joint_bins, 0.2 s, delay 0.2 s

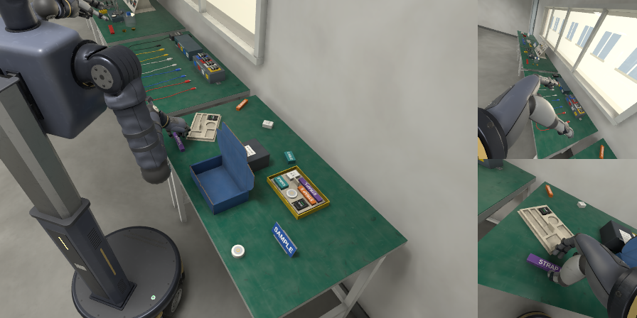R joints -7 14 -32 108 -28 -77 90, 421 -156 853, 18 16 -97, 67 -74 0, 36, tips 15 21 124, 24 72 125, 6 72 125, -10 41 66, -21 39 59. L joints 54 48 -41 143 22 -93 124, 513 150 1319, 64 -58 -50, -72 -69 -11, 96, tips 15 12 123, 23 -106 124, 6 -106 125, -10 -40 67, -21 -39 60. Torso joints 859. Base. Camera -530 -760 1753, 68 22 -69, 32 -95 1

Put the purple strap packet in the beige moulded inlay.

128 128 128 127 127 129 129 94 128 128 128 128 128 128 128 128 128 128 128 128 128 128 128 128 129 129 128 128 128 128 255 128 128 128 128 128 128 128 128 128 128 128 128 128 128 128 128 128 128 128
